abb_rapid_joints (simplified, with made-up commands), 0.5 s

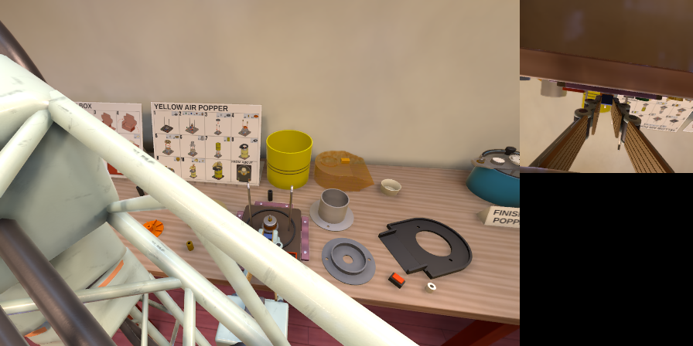R joints -65 70 139 -114 99 26, 553 398 46, 100 0 -5, 0 100 0, 22. Torso joints 52. Base. Camera 202 349 545, 77 13 -62, 14 -99 -3
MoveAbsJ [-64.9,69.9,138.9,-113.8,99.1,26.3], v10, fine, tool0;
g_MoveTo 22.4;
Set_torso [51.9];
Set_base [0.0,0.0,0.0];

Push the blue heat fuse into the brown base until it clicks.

MoveAbsJ [-65.0,65.6,141.3,-114.0,98.4,24.6], v100, fine, tool0;
g_MoveTo 0.2;
